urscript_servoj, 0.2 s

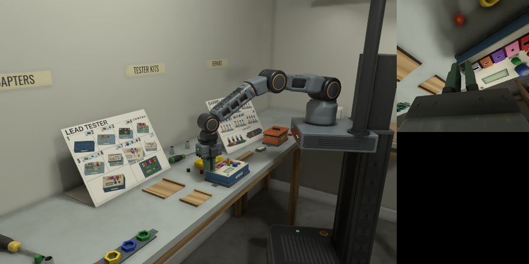R joints -34 74 48 1 59 -95, 564 344 64, -2 -1 -100, -78 -62 2, 12. Torso joints 584. Base. Camera 429 1469 540, 15 -95 -28, -99 -16 -1
servoj([-0.5965, 1.2909, 0.8423, 0.0102, 1.0322, -1.6539])
rq_move(221)
set_torso([0.584])
set_base([0.000, 0.000, 0.0000])

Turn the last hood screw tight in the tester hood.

servoj([-0.5983, 1.2924, 0.8398, 0.0048, 1.0335, -2.1640])
set_base([0.000, 0.000, -0.0001])
